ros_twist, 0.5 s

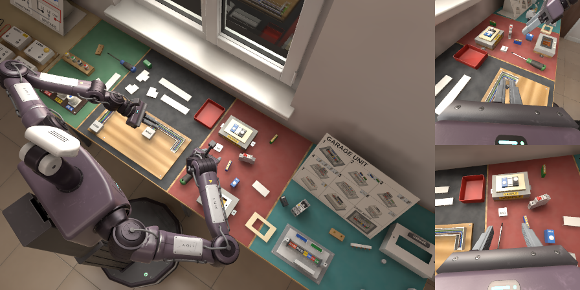R 515 -85 145, 54 19 -82, 29 -96 -3, 61. L 416 181 167, 43 -62 -65, -82 -58 1, 8. Base. Camera 192 -484 1508, 25 28 -92, 76 -65 1

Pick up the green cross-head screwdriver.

right_twist: {linear: {x: -0.157, y: 0.059, z: -0.077}, angular: {x: -0.10, y: 0.27, z: -0.40}}
right_gripper: {position: 0.061}
left_twist: {linear: {x: -0.001, y: 0.002, z: 0.000}, angular: {x: 0.00, y: 0.00, z: 0.00}}
left_gripper: {position: 0.006}
cmd_vel: {linear: {x: 0.000, y: 0.000}, angular: {z: 0.000}}
